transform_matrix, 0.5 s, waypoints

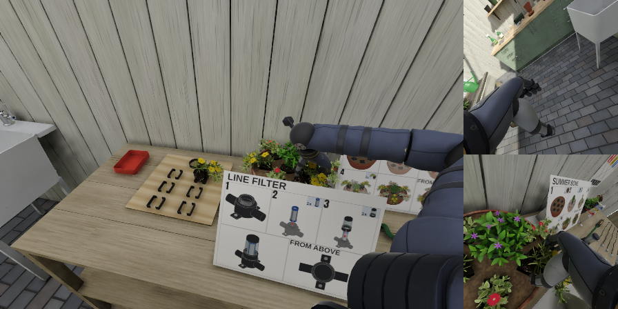R 422 -550 172, 16 2 -99, -23 -97 -5, 57, tips 15 9 124, 21 83 125, 4 80 125, -12 79 122, -29 79 109. L 371 640 355, 2 -2 -100, -63 -78 1, 85, tips 15 3 124, 21 -97 125, 4 -97 125, -13 -97 122, -28 -97 106. Base. Head -32 37. Camera 124 -47 646, 67 -42 -61, -53 -85 0
right matrix: 0.959 -0.233 0.163 0.422 -0.238 -0.971 0.015 -0.550 0.155 -0.053 -0.986 0.172; gripper: 0.057; thumb: 0.015 0.009 0.124; index: 0.021 0.083 0.125; middle: 0.004 0.080 0.125; ring: -0.012 0.079 0.122; little: -0.029 0.079 0.109
left matrix: 0.777 -0.629 0.020 0.371 -0.629 -0.777 -0.023 0.640 0.030 0.006 -1.000 0.355; gripper: 0.085; thumb: 0.015 0.003 0.124; index: 0.021 -0.097 0.125; middle: 0.004 -0.097 0.125; ring: -0.013 -0.097 0.122; little: -0.028 -0.097 0.106
base: 0.000 0.000 0.000
head: -0.564 0.652

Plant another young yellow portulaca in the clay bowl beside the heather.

right matrix: 0.968 -0.238 0.080 0.428 -0.242 -0.969 0.041 -0.551 0.068 -0.060 -0.996 0.130; gripper: 0.042; thumb: 0.016 0.028 0.122; index: 0.020 0.073 0.125; middle: 0.004 0.077 0.124; ring: -0.012 0.076 0.121
left matrix: 0.777 -0.629 0.020 0.370 -0.629 -0.777 -0.024 0.640 0.030 0.006 -1.000 0.355; ring: -0.013 -0.098 0.122; little: -0.028 -0.098 0.106
